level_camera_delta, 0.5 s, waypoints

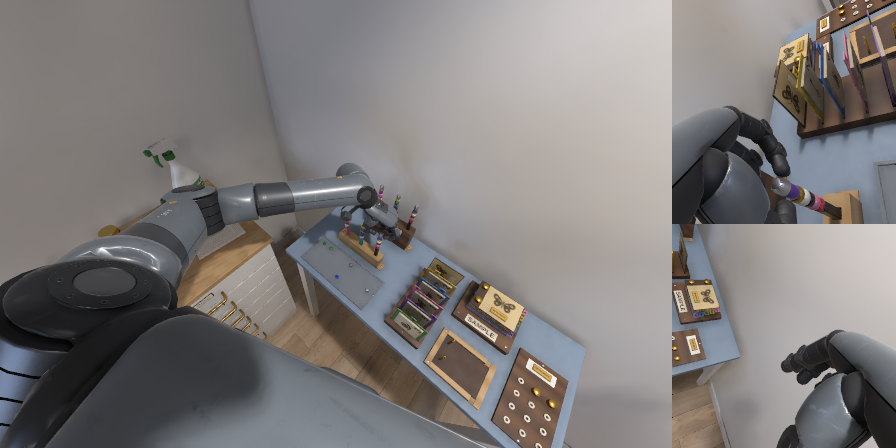R 708 197 -139, 1 96 -28, 13 28 95, 96, tips 17 -13 122, 29 106 123, 6 107 125, -18 107 121. L 136 602 412, -1 100 1, -98 -1 22, 10, tips 17 -27 108, 25 -64 109, 6 -43 71, -13 -42 62. Base. Head 22 53. Camera 1559, 0 80 60, 100 0 0

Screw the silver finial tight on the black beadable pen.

R502501500t500500500i500500500m500500500r500500500 L499500498501384498499t500500500i499500500m500499504r500501505 B500500500 E500500
